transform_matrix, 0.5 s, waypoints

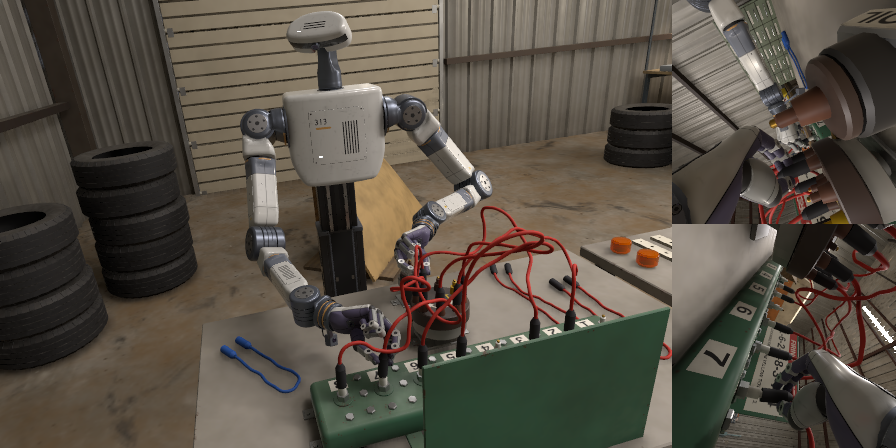R 739 -35 122, 98 10 -19, -5 97 25, 10, tips 8 36 123, 26 57 126, 6 64 126, -10 43 56, -22 41 51. L 494 120 153, 97 9 -25, -11 99 -8, 11, tips 14 -34 124, 22 -59 126, 6 -60 125, -11 -43 56, -22 -42 51. Base. Camera 1413 -164 674, -92 9 -37, 14 99 -9
right matrix: -0.206 -0.053 0.977 0.739 0.231 0.968 0.101 -0.035 -0.951 0.247 -0.187 0.122; gripper: 0.010; thumb: 0.008 0.036 0.123; index: 0.026 0.057 0.126; middle: 0.006 0.064 0.126; ring: -0.010 0.043 0.056; little: -0.022 0.041 0.051
left matrix: -0.237 -0.109 0.965 0.494 -0.106 0.991 0.085 0.120 -0.966 -0.082 -0.246 0.153; gripper: 0.011; thumb: 0.014 -0.034 0.124; index: 0.022 -0.059 0.126; middle: 0.006 -0.060 0.125; ring: -0.011 -0.043 0.056; little: -0.022 -0.042 0.051
base: 0.000 0.000 0.000

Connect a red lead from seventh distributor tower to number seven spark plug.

right matrix: -0.206 -0.044 0.978 0.740 0.223 0.971 0.090 -0.036 -0.953 0.236 -0.190 0.120; gripper: 0.000; thumb: 0.021 0.079 0.098; index: 0.018 0.034 0.114; middle: 0.005 0.037 0.112; ring: -0.010 0.044 0.056; little: -0.021 0.041 0.051
left matrix: -0.233 -0.108 0.966 0.495 -0.105 0.991 0.085 0.120 -0.967 -0.082 -0.242 0.157; gripper: 0.000; thumb: 0.021 -0.077 0.099; index: 0.019 -0.034 0.114; middle: 0.005 -0.038 0.113; ring: -0.010 -0.043 0.056; little: -0.022 -0.041 0.051
